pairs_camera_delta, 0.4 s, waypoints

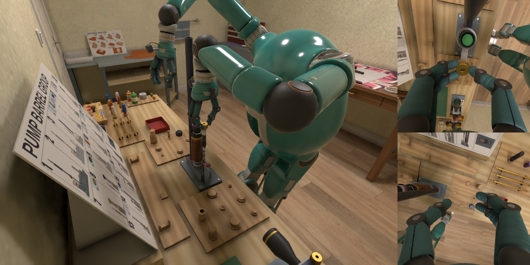R -145 -200 840, -16 92 36, -75 -35 56, 45, tips 0 -32 145, 12 30 147, -12 30 147. L 20 -32 705, 0 84 54, 83 -31 47, 16, tips 0 17 145, 12 -17 146, -12 -15 145. Base. Camera 617, -1 -84 -54

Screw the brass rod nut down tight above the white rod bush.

R: position x=+0 y=+0 z=+0 grip=+1 thumb thumb_x=+0 thumb_y=+0 thumb_z=+0 index index_x=+0 index_y=+1 index_z=+0 middle middle_x=+0 middle_y=+1 middle_z=+0 | L: position x=-2 y=-1 z=+1 rotation rx=+0.3 ry=-21.5 rz=-13.9 grip=+3 thumb thumb_x=+0 thumb_y=+1 thumb_z=+0 index index_x=+0 index_y=-1 index_z=+0 middle middle_x=+0 middle_y=-1 middle_z=+0 | base forward=+0 left=+0 turn_left=+0.0
